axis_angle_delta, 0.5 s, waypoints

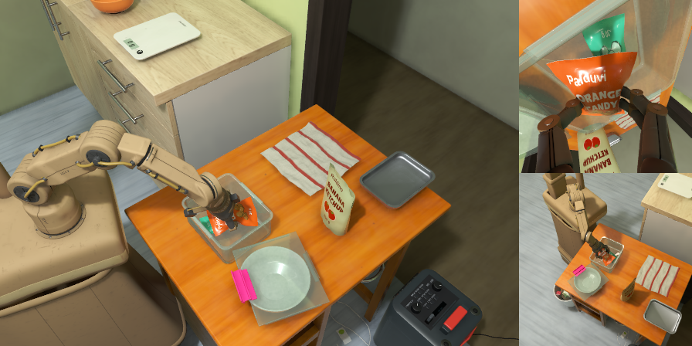R 457 -114 870, 30 30 -91, 8 94 34, 39, tips 0 -31 122, 10 23 123, -10 22 123. Camera 291 -746 1773, 24 61 -76, 93 -37 -1

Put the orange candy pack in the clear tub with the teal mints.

position: 0.0 -0.1 -4.5; rotation: -0.67 -0.40 -0.63 0.1; gripper: 6.5; thumb: 0.0 -1.1 0.0; index: 0.0 1.8 0.0; middle: 0.0 1.9 0.0
